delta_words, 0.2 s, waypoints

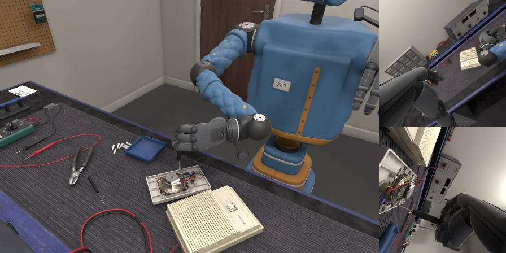R -39 410 568, -86 21 47, -51 -24 -82, 0, tips 17 34 108, 25 55 109, 6 45 64, -14 43 56. L 404 268 532, 0 100 0, 55 0 83, 96, tips 17 13 122, 29 -106 123, 6 -107 125, -18 -107 121. Camera 548, 0 55 83, 100 0 0

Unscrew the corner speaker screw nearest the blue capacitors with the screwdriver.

R down 2 ccw 1t503513493i499487491m500500500r500500500 L right 0 tipaway 0
